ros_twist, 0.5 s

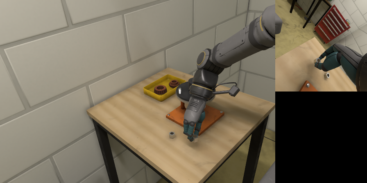R 362 159 44, 0 1 -100, -10 100 1, 4, tips 13 28 104, 13 52 105, 5 37 56. Base. Camera 67 562 504, 69 -52 -51, -65 -75 -12

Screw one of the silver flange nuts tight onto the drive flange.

twist: {linear: {x: 0.041, y: -0.140, z: 0.175}, angular: {x: 0.00, y: 0.01, z: 0.96}}
gripper: {position: 0.000}
thumb: {thumb_x: 0.000, thumb_y: 0.000, thumb_z: 0.000}
index: {index_x: 0.000, index_y: 0.000, index_z: 0.000}
middle: {middle_x: 0.000, middle_y: 0.002, middle_z: -0.006}
cmd_vel: {linear: {x: 0.000, y: 0.000}, angular: {z: 0.000}}
